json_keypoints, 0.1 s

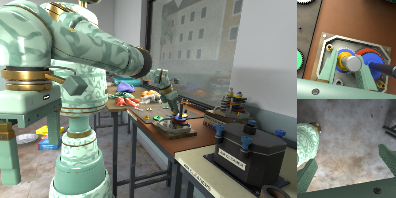R 141 -580 165, 0 0 -100, 0 -100 0, 110. L 519 -3 95, 46 19 -87, 37 -93 0, 30. Base. Camera 322 -858 338, 5 98 -21, 100 -4 6
{"right": {"points": [140.9, -580.0, 285.2, 140.8, -515.0, 165.2, 140.8, -645.0, 165.2]}, "left": {"points": [463.2, -26.0, 198.8, 528.0, -26.1, 94.8, 509.4, 19.9, 95.0]}, "base": [0.0, 0.0, 0.000]}

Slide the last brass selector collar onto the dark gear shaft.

{"right": {"points": [140.6, -579.8, 285.4, 140.6, -514.8, 165.4, 140.6, -644.8, 165.4]}, "left": {"points": [463.6, -26.2, 202.4, 529.7, -29.5, 98.3, 508.5, 22.9, 98.6]}, "base": [0.1, -0.1, 0.000]}
